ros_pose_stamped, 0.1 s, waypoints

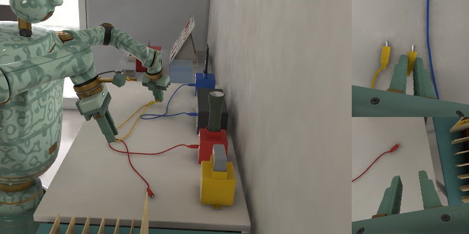R 454 -258 214, 38 6 -92, 16 -99 0, 27. L 424 466 37, 9 36 -93, 96 -26 -1, 11. Base. Camera 760 -1155 683, -14 90 -40, 98 18 4
right_pose: {position: {x: 0.4542, y: -0.2578, z: 0.2138}, orientation: {x: -0.978, y: -0.080, z: -0.194, w: 0.015}}
right_gripper: {position: 0.0269}
left_pose: {position: {x: 0.4244, y: 0.4659, z: 0.0372}, orientation: {x: -0.781, y: -0.596, z: -0.146, w: 0.116}}
left_gripper: {position: 0.0109}
base: {forward: 0.0000, left: 0.0000, turn_left: 0.000}

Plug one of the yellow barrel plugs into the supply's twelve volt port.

right_pose: {position: {x: 0.4539, y: -0.2585, z: 0.2140}, orientation: {x: -0.977, y: -0.083, z: -0.194, w: 0.016}}
left_pose: {position: {x: 0.4274, y: 0.4611, z: 0.0601}, orientation: {x: -0.805, y: -0.563, z: -0.154, w: 0.109}}
left_gripper: {position: 0.0000}
base: {forward: -0.0001, left: -0.0001, turn_left: 0.000}
